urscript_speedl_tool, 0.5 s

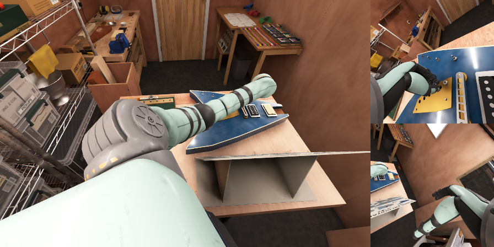R 282 31 125, 0 100 0, 87 0 50, 81, tips 13 -10 103, 18 89 104, 3 90 105. L 235 535 577, 0 100 -1, 70 0 -71, 1, tips 12 -34 105, 20 -46 105, 5 -49 105. Base. Head 60 49. Camera 605, 0 75 66, 100 0 0

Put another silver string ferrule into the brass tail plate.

speedl(in_tool([0.000, 0.000, 0.000, 0.00, 0.00, 0.00]), a=5) # right
rq_move(0) # right
set_thumb([0.000, 0.000, 0.000]) # right
set_index([0.000, 0.000, 0.000]) # right
set_middle([0.000, 0.000, 0.000]) # right
speedl(in_tool([0.001, 0.001, 0.010, 0.00, 0.00, 0.00]), a=5) # left
rq_move(255) # left
set_thumb([0.000, 0.000, 0.000]) # left
set_index([0.000, 0.000, 0.000]) # left
set_middle([0.000, 0.000, 0.000]) # left
set_base([0.000, 0.000, 0.000])
set_head([0.00, 0.00])
